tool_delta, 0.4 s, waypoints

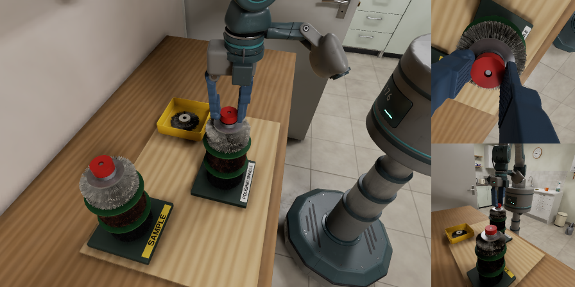R 49 340 396, 1 100 0, 100 -1 -7, 34. Camera 1443, 1 74 67, 100 -1 0

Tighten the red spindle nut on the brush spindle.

R487494500500498605466
